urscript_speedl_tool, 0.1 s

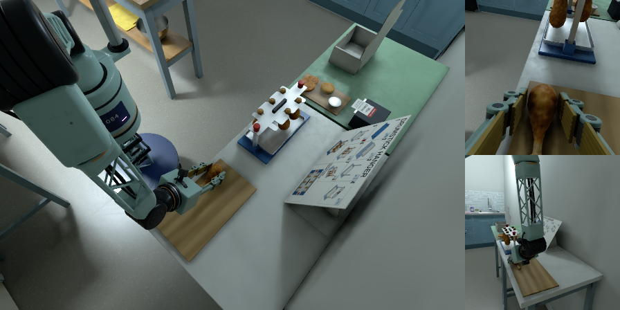R -78 917 413, 49 61 62, 78 0 -63, 54. Base. Camera 956, 0 88 47, 100 1 0

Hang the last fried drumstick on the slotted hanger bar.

speedl(in_tool([0.000, 0.000, 0.000, 0.00, 0.00, 0.00]), a=5)
rq_move(202)
set_base([0.000, 0.000, 0.00])
